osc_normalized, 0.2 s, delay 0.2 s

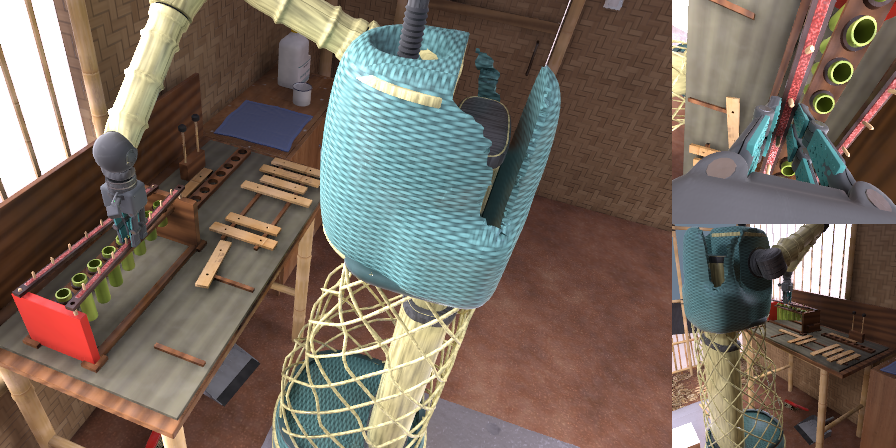R 595 227 228, 0 -1 -100, 100 1 0, 20. Base. Camera -58 1007 1084, 16 -75 -64, -95 -28 10

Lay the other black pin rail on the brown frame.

[0.001, 0.000, -0.038, 0.000, 0.000, 0.000, 0.79, 0.000, 0.000, 0.000]
